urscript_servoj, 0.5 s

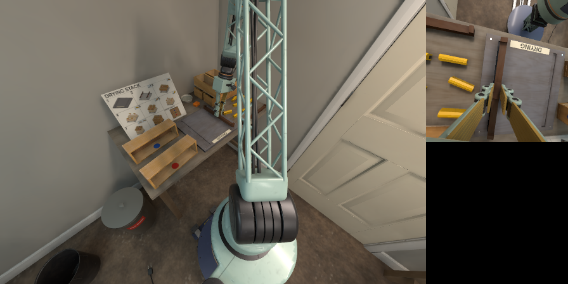R joints 42 41 105 13 44 -51, 595 -432 58, -2 22 -97, 1 97 22, 19. Torso joints 64. Base. Camera 36 156 690, 47 -45 -76, -69 -72 0
servoj([0.7265, 0.7196, 1.8242, 0.2227, 0.7745, -0.8879])
rq_move(228)
set_torso([0.064])
set_base([0.000, 0.000, 0.0000])

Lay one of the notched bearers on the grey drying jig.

servoj([0.7286, 0.7247, 1.8306, 0.2399, 0.7559, -0.9066])
rq_move(241)
set_base([0.000, 0.000, 0.0001])
